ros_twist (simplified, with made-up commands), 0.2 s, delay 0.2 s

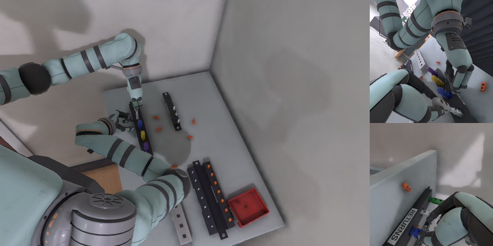R 434 -44 54, 45 -59 -67, 79 61 0, 10, tips 13 23 104, 13 56 105, 6 36 62. L 486 -37 104, -1 0 -100, 68 73 -1, 5, tips 13 -27 104, 13 -51 105, 6 -38 53. Base. Camera 40 -359 865, 51 15 -85, 41 -91 9

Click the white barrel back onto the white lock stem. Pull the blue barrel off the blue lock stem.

right_twist: {linear: {x: 0.000, y: 0.000, z: 0.000}, angular: {x: 0.00, y: 0.00, z: 0.00}}
right_gripper: {position: 0.010}
right_thumb: {thumb_x: 0.000, thumb_y: 0.000, thumb_z: 0.000}
right_index: {index_x: 0.000, index_y: 0.000, index_z: 0.000}
right_middle: {middle_x: 0.000, middle_y: 0.000, middle_z: 0.000}
left_twist: {linear: {x: 0.001, y: -0.004, z: -0.028}, angular: {x: -0.04, y: 0.01, z: 0.00}}
left_gripper: {position: 0.000}
left_thumb: {thumb_x: 0.000, thumb_y: 0.000, thumb_z: 0.000}
left_index: {index_x: 0.000, index_y: 0.000, index_z: 0.000}
left_middle: {middle_x: 0.000, middle_y: 0.000, middle_z: 0.000}
cmd_vel: {linear: {x: 0.000, y: 0.000}, angular: {z: 0.00}}
